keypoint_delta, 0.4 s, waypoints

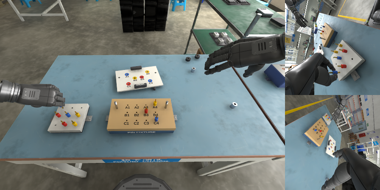R 270 276 308, 7 91 41, -99 0 16, 96, tips 15 -12 123, 21 106 124, 4 106 125, -13 107 122, -28 104 102. L -332 424 286, -1 91 42, -100 0 -1, 1, tips 15 -34 124, 17 -56 126, 6 -44 69, -10 -40 61, -21 -40 55. Base. Head 0 44. Camera 1280, 0 79 62, 100 0 0

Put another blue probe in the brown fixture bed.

R500500500t500500500 L572453500496500497487500500t502487496i502514495m500500495r500499496l500499497 B500500500
